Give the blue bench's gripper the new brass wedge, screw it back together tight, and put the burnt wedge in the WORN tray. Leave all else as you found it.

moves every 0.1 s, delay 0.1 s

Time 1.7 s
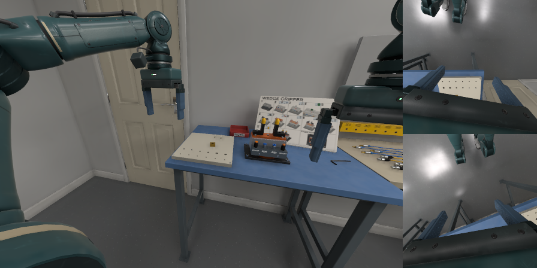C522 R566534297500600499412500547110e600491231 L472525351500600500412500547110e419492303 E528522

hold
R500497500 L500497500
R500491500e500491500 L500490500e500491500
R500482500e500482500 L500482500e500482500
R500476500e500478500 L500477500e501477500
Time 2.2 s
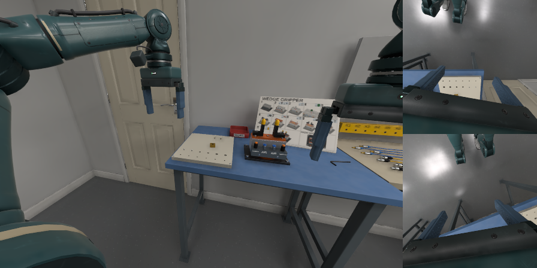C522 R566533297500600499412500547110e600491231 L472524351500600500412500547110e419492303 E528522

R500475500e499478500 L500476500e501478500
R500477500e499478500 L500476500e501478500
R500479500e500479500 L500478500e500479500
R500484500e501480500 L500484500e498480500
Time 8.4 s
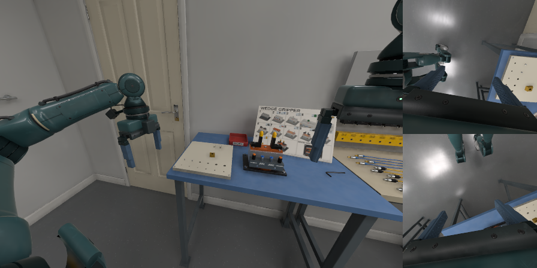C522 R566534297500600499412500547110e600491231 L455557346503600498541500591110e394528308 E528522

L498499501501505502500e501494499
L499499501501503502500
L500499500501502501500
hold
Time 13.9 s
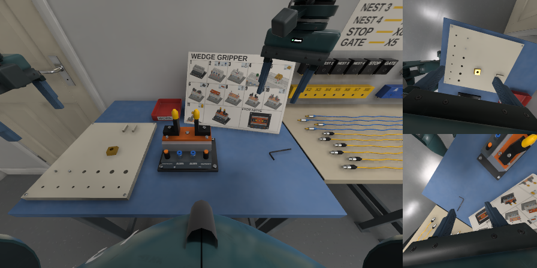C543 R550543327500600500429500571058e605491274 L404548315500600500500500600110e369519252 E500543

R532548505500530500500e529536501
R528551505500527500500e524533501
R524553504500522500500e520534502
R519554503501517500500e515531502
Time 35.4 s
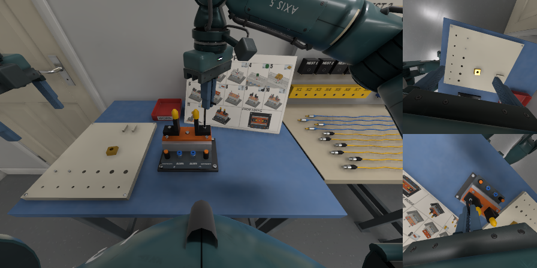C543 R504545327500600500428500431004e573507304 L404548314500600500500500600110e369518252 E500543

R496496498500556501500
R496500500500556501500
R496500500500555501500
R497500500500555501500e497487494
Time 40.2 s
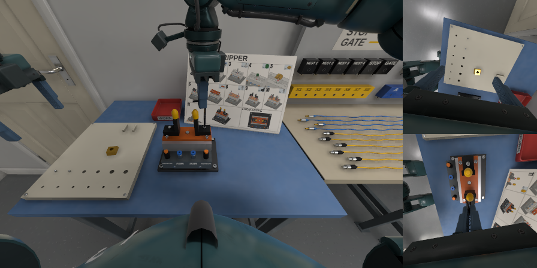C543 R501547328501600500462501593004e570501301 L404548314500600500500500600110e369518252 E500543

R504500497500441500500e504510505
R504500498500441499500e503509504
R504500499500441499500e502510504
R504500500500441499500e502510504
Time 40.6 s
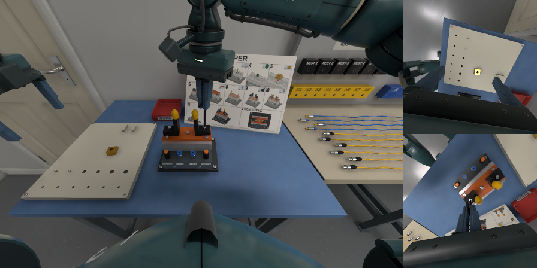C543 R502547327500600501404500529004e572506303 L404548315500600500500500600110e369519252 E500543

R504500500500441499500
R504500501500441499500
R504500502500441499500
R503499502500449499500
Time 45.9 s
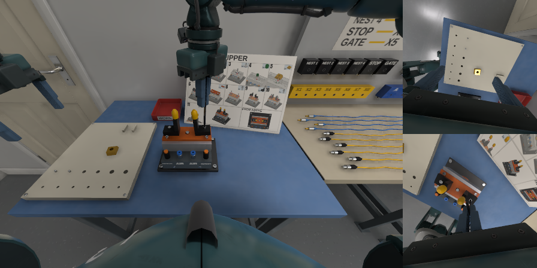C543 R501546330500600499553501585004e569495298 L404548314500600500500500600110e369518252 E500543

R500501496500443500500e502510507
R500501496499443499500
R501501496499444499500
R502501496500444499500
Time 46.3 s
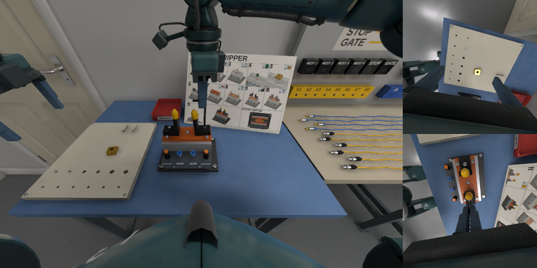C543 R501547328501600499471501596004e570500301 L404548315500600500500500600110e369519252 E500543

R503500496500444500500
R504500498499444500500e504510504
R504500498499445499500e502509504
R504500499500445499500e502509504
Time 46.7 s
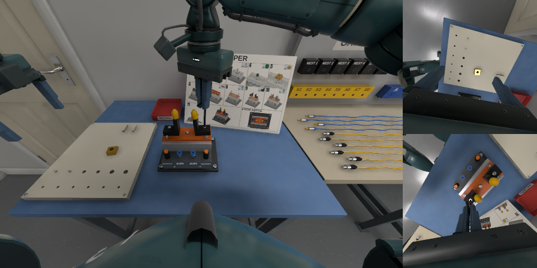C543 R502546327500600500409500542004e572505303 L404548314500600500500500600110e369518252 E500543

R504500499500444499500
R504500500500444499500
R504500501500444499500e503506502
R503500502500444499500e502504501
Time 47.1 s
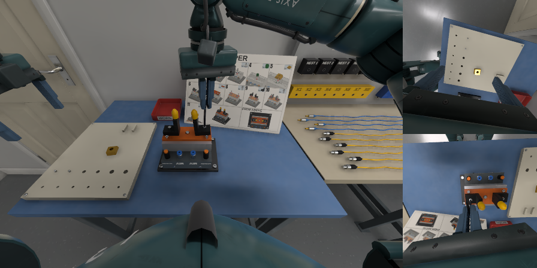C543 R503546327500600501408501461004e573509305 L404548314500600500500500600110e369518252 E500543

R503499502500452499500
R501494500500491499500
R499489498500533499500
R497490498500552499500e496484494
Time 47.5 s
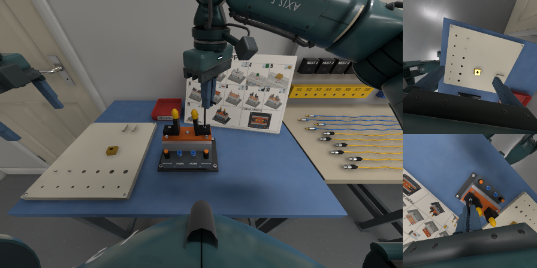C543 R504545327501600501428501431004e573508304 L404548314500600500500500600110e369518252 E500543

R496497499500555501500e498485494
R496500499500555501500
R497500499500555501500
R496500501500555501500
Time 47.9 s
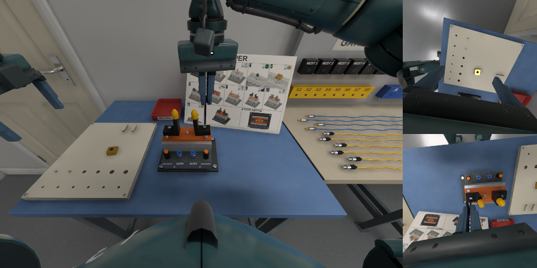C543 R503543327502600501400502506004e571503302 L404548315500600500500500600110e369518252 E500543

R496500501500555501500e496488494
R497500502500556500500e496487493
R498500503500555500500
R498500503500555501500
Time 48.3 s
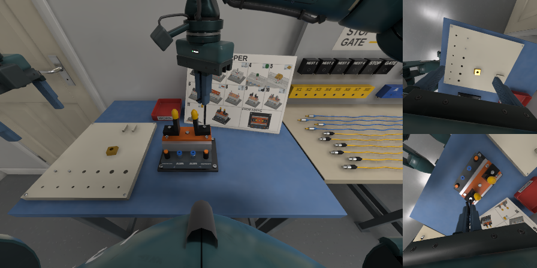C543 R501543327502600499437501578004e569498300 L404548314500600500500500600110e369518252 E500543

R498500503500555501500e497488493
R499500504500555500500
R500500504500556500500
R501500503500556501500
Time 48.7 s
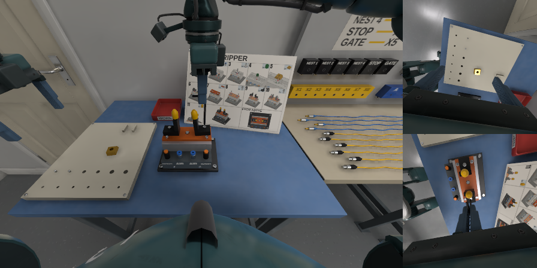C543 R501544329501600499515501599004e568493297 L404548315500600500500500600110e369518252 E500543

R502500503500555501500e498487490
R503499503500555500500
R503499503500555500500
R503500502500555500500
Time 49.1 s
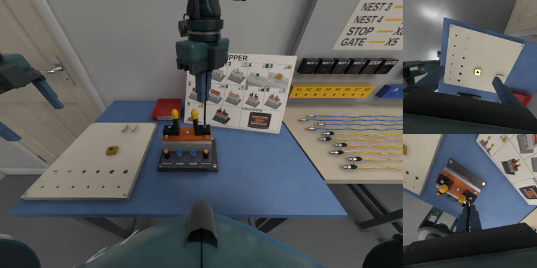C543 R502543330499600499584501555004e567488293 L404548314500600500500500600110e369518252 E500543

R503501501500555500500e496485488
R503500500500556500500
R504499499500556500500
R504500499500555501500
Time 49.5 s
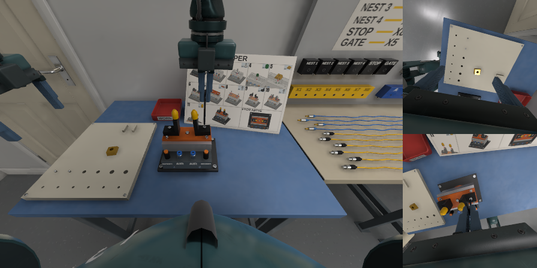C543 R503544331499600500597501474004e565482287 L404549315500600500500500600110e369519252 E500543

R503500498500555501500e491485483
R502500497500555500500e492488486
R502500497500551500500
R502500499500532500500
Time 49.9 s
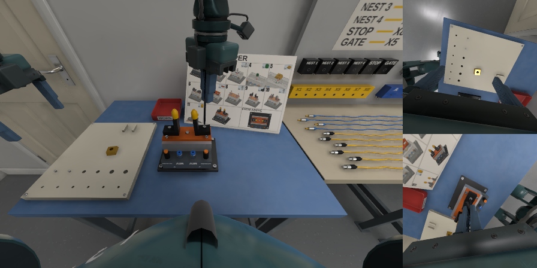C543 R504544330499600501547502412004e562476282 L404548315500600500500500600110e369518252 E500543

R501500500499512500500
hold
R500500500500500500500
R500500500e503502502
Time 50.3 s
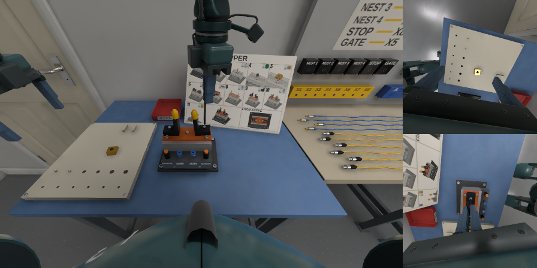C543 R505544329499600501529501404004e562476281 L404548314500600500500500600110e369518252 E500543

R500503500500502500500e504503504
R500507500500504500500e504504505
R500509499500501500500e505505506
R500508500500493500500e506507507
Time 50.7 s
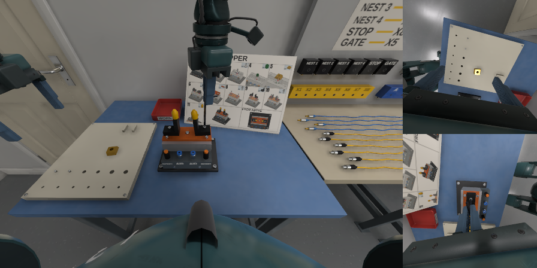C543 R505546329499600501526501403004e563478283 L404548315500600500500500600110e369518252 E500543

R500504502500474500500
R498502503500455500500
R498501503500446500500
R497501503500444500500
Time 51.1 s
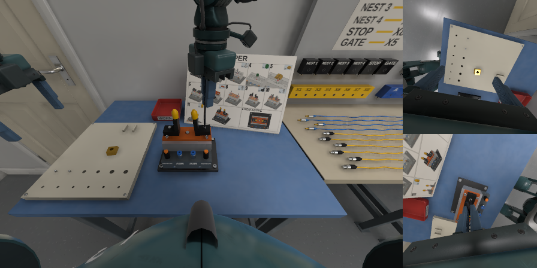C543 R504547330499600500567501425004e567483289 L404548314500600500500500600110e369519252 E500543

R497501502500444500500
R496501501501444500500
R496501500501444500500e503513510
R496501500500444500500e501512510
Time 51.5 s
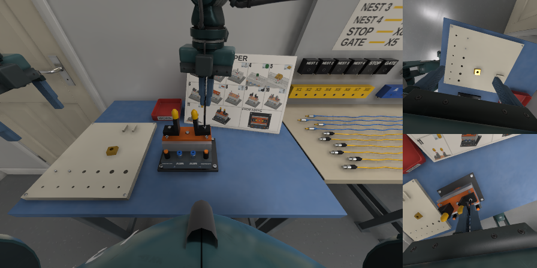C543 R503546330499600500600501499004e568489294 L404548315500600500500500600110e369518252 E500543

R497501499500443500500e502513510
R497501498500443500500
R498501497500444500500e501509506
R498501497499444500500
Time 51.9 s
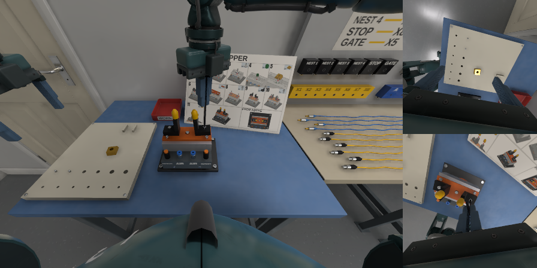C543 R501546330500600499567501574004e569494297 L404548315500600500500500600110e369518252 E500543

R499501496499444500500
R500501496499444500500e502510506
R501501496500444500500
R501501496500444499500
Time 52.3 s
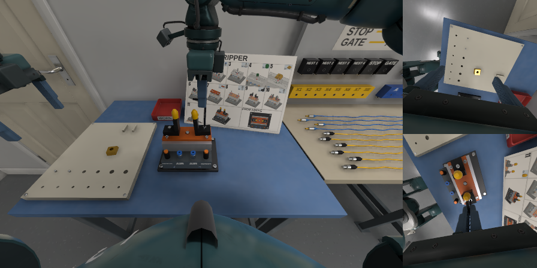C543 R501546328500600499490501599004e570498300 L404548314500600500500500600110e369518252 E500543

R502501496500444499500
R503501497499445499500
R504500498499445499500e503509504
R504500498500444499500
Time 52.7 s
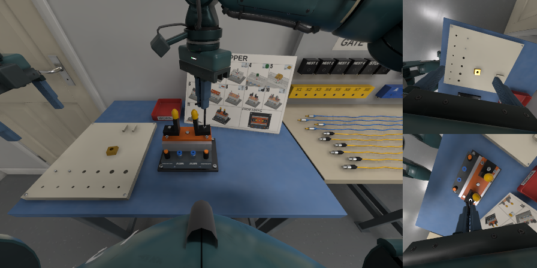C543 R501546327501600500419501559004e571503303 L404548315500600500500500600110e369518252 E500543

R504500499500444499500
R504500500500445499500
R504500501500445499500e503508503
R504500501500445499500e505503500
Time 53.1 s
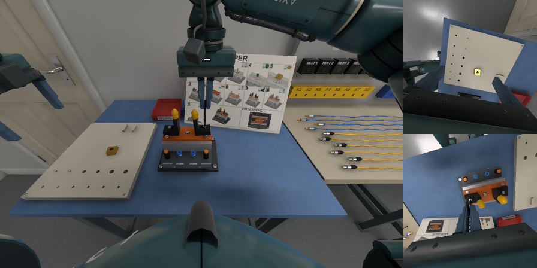C543 R503546327501600501402501480004e573508304 L404548314500600500500500600110e369518252 E500543

R504500502500445499500e503505501
R503499502500452499500e501506502
R501494500500490499500
R499489498500532499500
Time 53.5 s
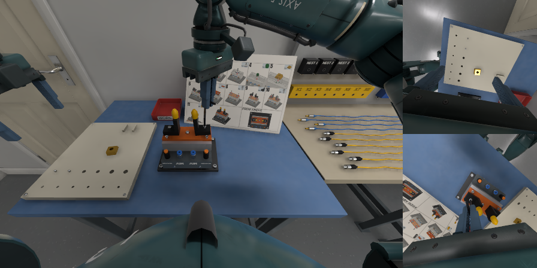C543 R504546327500600501438501421004e573509305 L404548314500600500500500600110e369518252 E500543

R497491497500551499500
R496497498500554500500
R497500500500555501500e498488495
R497500500500551501500
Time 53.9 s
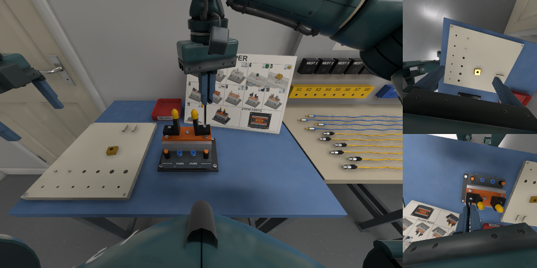C543 R503543327502600501401502483004e572504303 L404548315500600500500500600110e369518252 E500543

R498500500500532501500
R499500500
hold
R500500500500500500500
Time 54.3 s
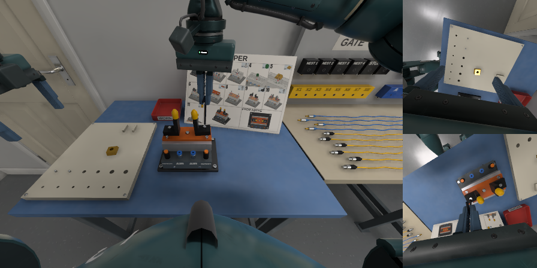C543 R502543327501600500402501522004e571502302 L404548314500600500500500600110e369518252 E500543

hold
hold
R499504500500497500500
R499507500501494500500
R499508500501494500500
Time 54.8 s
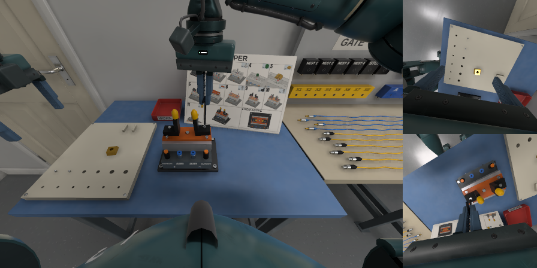C543 R502544327501600500402501519004e571503302 L404548314500600500500500600110e369518252 E500543

R500507500500491500500
R501504500500475500500
R502501501500458500500e503507503
R503501501500449500500
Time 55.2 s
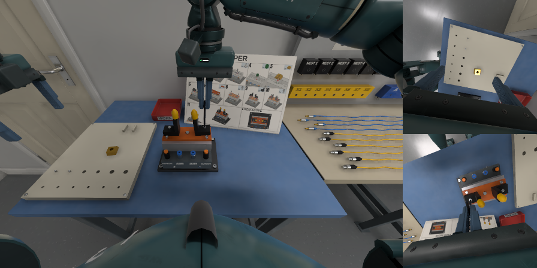C543 R502546327501600501400501491004e572506304 L404548315500600500500500600110e369518252 E500543

R503501502500447500500
R503501503500447500500
R502499503500454500500
R500494501501492500500e499496498
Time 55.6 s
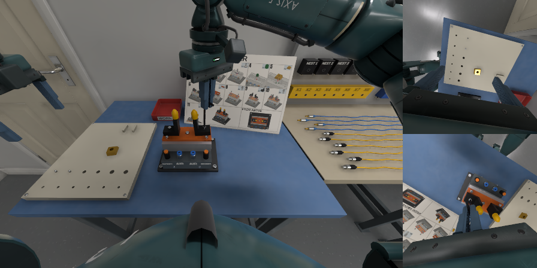C543 R504546327500600501435501424004e573511305 L404549315500600500500500600110e369519252 E500543

R498489499501533500500e497485494
R497491498501552500500e497484494
R497497498500555501500e497488495
R497500499499555501500
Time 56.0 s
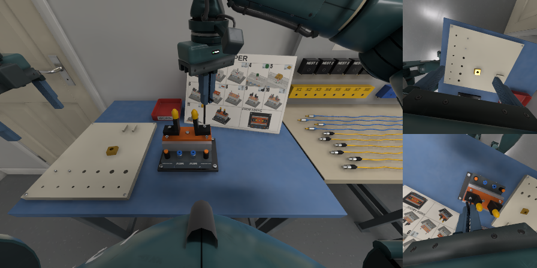C543 R503543327501600502408502461004e572505303 L404548315500600500500500600110e369519252 E500543

R496500499499555501500
R496499500500555500500
R497500501500555500500e495486494
R497500502500556500500
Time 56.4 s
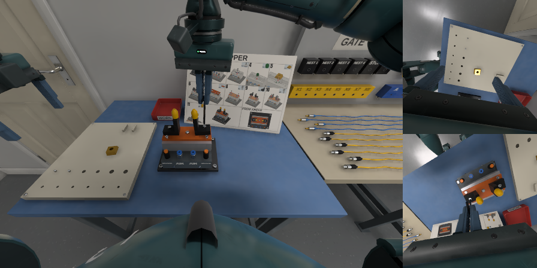C543 R502543327502600500409502541004e570500301 L404548315500600500500500600110e369518252 E500543

R498500502500556501500
R498500503500555501500
R499500504500555500500e496488493
R499500504500555500500e495487492
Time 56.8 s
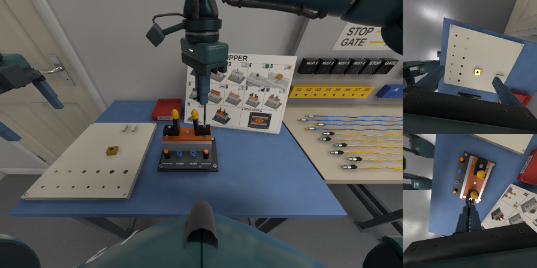C543 R501543328501600499469501595004e568495298 L404548314500600500500500600110e369518252 E500543

R499500503500555500500e497488492
R501500503500556501500
R502500503500556501500
R502500503500555500500
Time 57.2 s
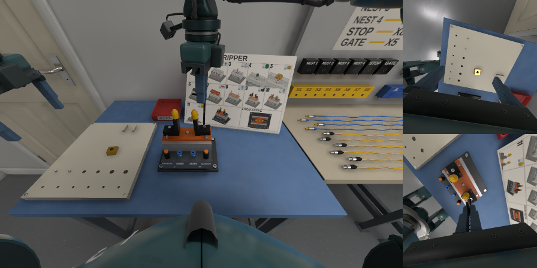C543 R501543329500600498550502586004e567491295 L404548315500600500500500600110e369518252 E500543

R502500503500555500500e495486489
R503500502500555500500
R504499501500555500500
R504500500500556500500
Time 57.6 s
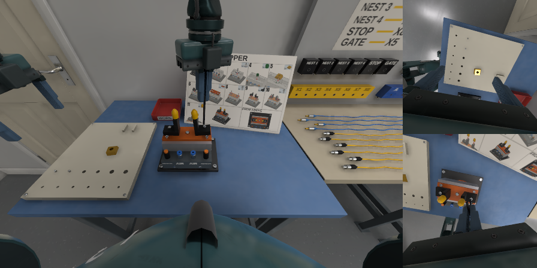C543 R502543330499600499598501521004e566485290 L404548314500600500500500600110e369518252 E500543

R503500500500556500500e494485486
R503500499500555500500
R503500498500555501500
R503500498500555501500
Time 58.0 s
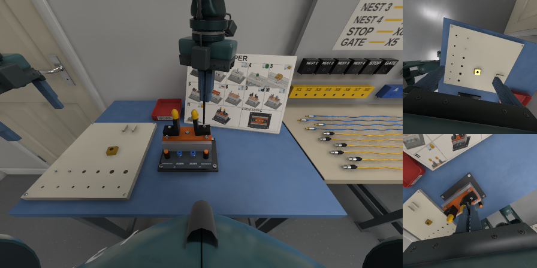C543 R503544330499600500581501442004e564479284 L404548315500600500500500600110e369518252 E500543

R502500498500552500500e495491490
R501500498500532500500
R501500499499511500500
hold
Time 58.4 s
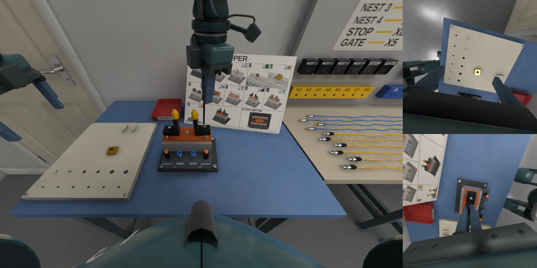C543 R504544329499600501534502406004e562476282 L404549315500600500500500600110e369519252 E500543

R500500500500500500500
hold
hold
R500503500500501500500
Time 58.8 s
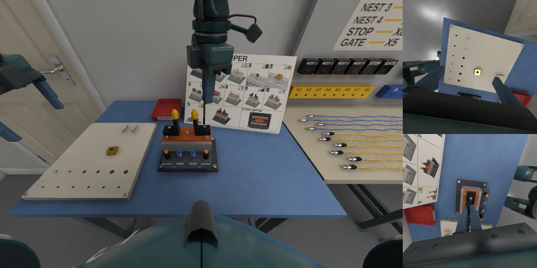C543 R504544329499600501534501406004e562476282 L404549314500600500500500600110e369519252 E500543

R501506500500502500500
R501508500500500500500
R500508500500493500500
R499506501500473499500
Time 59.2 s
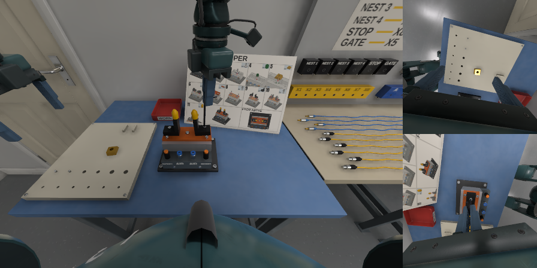C543 R504546330499600501534502406004e563477282 L404549315500600500500500600110e369519252 E500543

R498505503500453499500
R498505503499443499500
R497505502499441500500
R497505501500441500500e506517515
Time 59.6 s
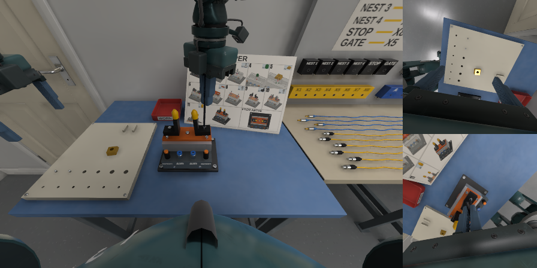C543 R503546330499600500586501449004e566483289 L404549315500600500500500600110e369519252 E500543

R497505501500441499500e504515513
R496505500500441499500e503516514
R496505499500440499500e503516513
R497505499500440500500e503516512
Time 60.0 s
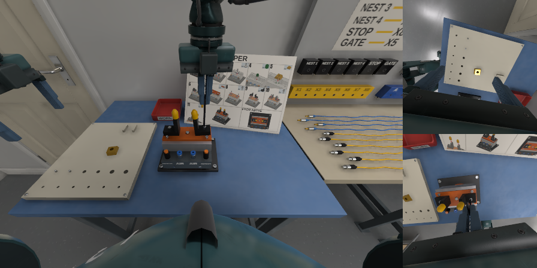C543 R502545330499600500594501533004e568489294 L404548315500600500500500600110e369519253 E500543

R498505498499441500500e503515511
R498505498499441500500e503515510
R499505497500441500500e503514509
R500505496500441500500
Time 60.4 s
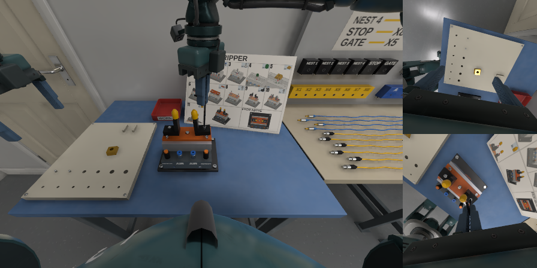C543 R501545329500600499534501594004e568495298 L404548315500600500500500600110e369518253 E500543

R500505496500441500500
R501505497500441499500
R502505497500440500500
R503505498499440500500e505512506
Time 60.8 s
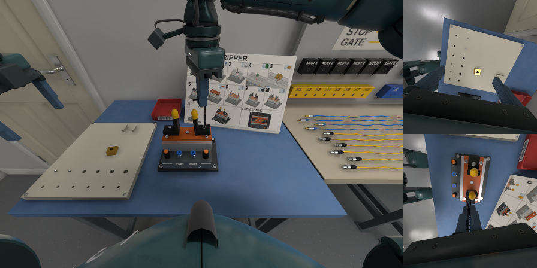C543 R501545328502600500450501586004e570500301 L404548315500600500500500600110e369518253 E500543

R503505498499441500500
R503505499499441499500
R504505500500441499500
R504505500499441500500
